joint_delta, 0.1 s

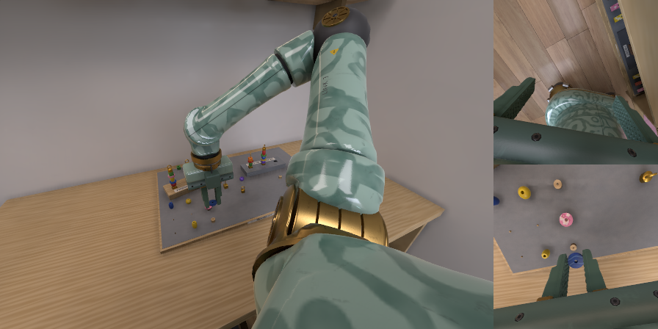R joints 21 128 -26 131 130 -66 90, 337 -427 933, 1 -1 -100, -75 -66 0, 21. L joints 9 -1 -16 98 37 -116 55, 384 147 582, 0 0 -100, 0 -100 0, 110. Torso joints 230. Base. Head -74 32. Camera 139 -86 1286, 24 -82 -53, -96 -28 0

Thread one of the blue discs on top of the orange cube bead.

R566528471453593431426479 L500499500501500499501500 B500500500 E501500
